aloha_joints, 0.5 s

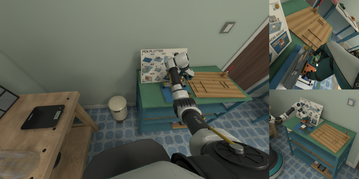R joints 43 25 62 -17 -100 78, 513 -548 138, 1 1 -100, -15 -99 -2, 36, tips 15 11 125, 15 82 126, 7 44 74, -10 41 65, -21 40 59. Torso joints 358. Base. Head -15 48. Camera 83 -25 655, 62 -17 -76, -26 -97 1
[0.755, 0.444, 1.091, -0.301, -1.748, 1.363, 0.38, 0.015, 0.011, 0.125, 0.015, 0.082, 0.126, 0.007, 0.044, 0.074, -0.010, 0.041, 0.065, -0.021, 0.040, 0.059, 0.358, 0.000, 0.000, 0.000, -0.260, 0.837]

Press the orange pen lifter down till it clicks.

[0.675, 0.487, 1.144, -0.235, -1.633, 1.455, 0.38, 0.014, 0.011, 0.125, 0.015, 0.083, 0.126, 0.007, 0.044, 0.073, -0.010, 0.041, 0.065, -0.021, 0.039, 0.059, 0.358, 0.000, 0.000, 0.000, -0.260, 0.837]
